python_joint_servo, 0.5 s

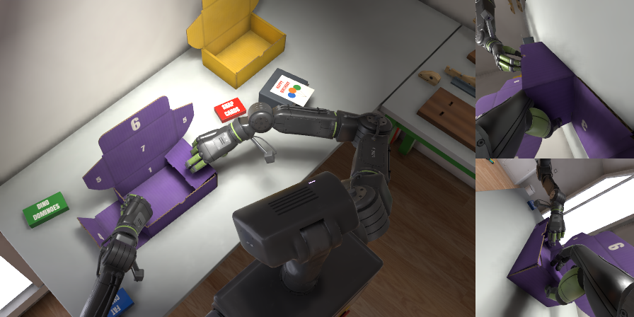R joints 50 56 -55 111 99 -42 -59, 474 -115 77, 41 31 -86, 0 94 34, 38, tips 14 22 124, 24 76 125, 6 73 125, -10 41 63, -22 39 57. L joints 43 50 -61 117 32 -34 -41, 520 105 41, 86 0 -51, 3 100 4, 0, tips 15 -39 124, 23 -53 125, 7 -52 125, -10 -43 56, -22 -41 51. Torso joints 281. Base. Camera -113 264 1234, 39 -35 -85, -66 -75 0
right.servo_j([0.870, 0.979, -0.961, 1.930, 1.728, -0.726, -1.036])
right.gripper.move(0.038)
right.move_thumb(0.014, 0.022, 0.124)
right.move_index(0.024, 0.076, 0.125)
right.move_middle(0.006, 0.073, 0.125)
right.move_ring(-0.010, 0.041, 0.063)
right.move_little(-0.022, 0.039, 0.057)
left.servo_j([0.752, 0.872, -1.073, 2.046, 0.561, -0.588, -0.715])
left.gripper.move(0.000)
left.move_thumb(0.015, -0.039, 0.124)
left.move_index(0.023, -0.053, 0.125)
left.move_middle(0.007, -0.052, 0.125)
left.move_ring(-0.010, -0.043, 0.056)
left.move_little(-0.022, -0.041, 0.051)
torso.move(0.281)
base.move(0.000, 0.000, 0.000)

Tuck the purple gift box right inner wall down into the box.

right.servo_j([1.013, 0.916, -1.098, 2.037, 1.258, -0.909, -0.721])
right.gripper.move(0.026)
right.move_thumb(0.016, 0.028, 0.124)
right.move_index(0.023, 0.069, 0.125)
right.move_middle(0.006, 0.069, 0.125)
right.move_little(-0.021, 0.039, 0.056)
left.servo_j([0.719, 0.869, -1.065, 2.042, 0.508, -0.566, -0.711])
left.move_thumb(0.018, -0.056, 0.117)
left.move_index(0.021, -0.045, 0.122)
left.move_middle(0.006, -0.044, 0.121)
left.move_ring(-0.010, -0.044, 0.055)
left.move_little(-0.021, -0.041, 0.052)
